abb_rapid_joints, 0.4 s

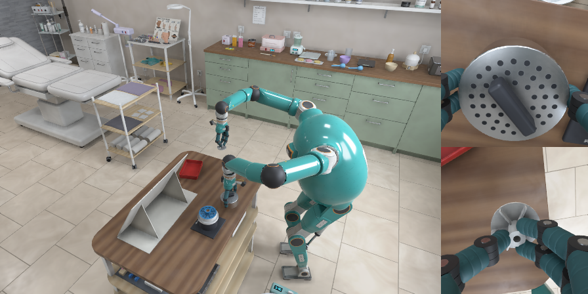R joints 116 48 -76 82 -80 93 0, 552 -86 977, 1 0 -100, -49 -87 0, 4, tips 0 -12 145, 12 10 146, -12 8 146. L joints 117 72 -103 108 -80 68 131, 485 233 858, -1 0 -100, 26 96 0, 86, tips 0 52 146, 12 -51 147, -12 -52 147. Torso joints 418. Base. Camera 427 1295 1929, 8 -81 -58, -100 -9 -1
T_ROB_R: MoveAbsJ [116.0,48.0,-75.7,82.4,-80.1,93.3,-0.4], vmax, fine, tool0;
T_ROB_R: g_MoveTo 3.5;
T_ROB_R: Set_thumb [0.0,-11.6,145.0];
T_ROB_R: Set_index [11.5,9.9,146.4];
T_ROB_R: Set_middle [-11.5,8.1,146.2];
T_ROB_L: MoveAbsJ [116.8,72.4,-103.4,107.8,-80.1,67.7,130.5], vmax, fine, tool0;
T_ROB_L: g_MoveTo 85.5;
T_ROB_L: Set_thumb [0.0,51.6,145.8];
T_ROB_L: Set_index [11.5,-50.6,147.0];
T_ROB_L: Set_middle [-11.5,-51.6,146.9];
Set_torso [418.4];
Set_base [0.0,0.0,0.0];

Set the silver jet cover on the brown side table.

T_ROB_R: MoveAbsJ [116.0,47.9,-75.7,82.4,-80.1,93.3,-0.4], vmax, fine, tool0;
T_ROB_R: g_MoveTo 0.0;
T_ROB_R: Set_thumb [0.0,0.2,140.0];
T_ROB_R: Set_index [11.5,-0.4,142.1];
T_ROB_R: Set_middle [-11.5,-0.7,142.4];
T_ROB_L: MoveAbsJ [115.8,72.5,-103.4,107.8,-80.7,66.6,130.4], vmax, fine, tool0;
T_ROB_L: g_MoveTo 70.6;
T_ROB_L: Set_thumb [0.0,28.7,144.2];
T_ROB_L: Set_index [11.5,-33.4,146.4];
T_ROB_L: Set_middle [-11.5,-31.3,146.0];
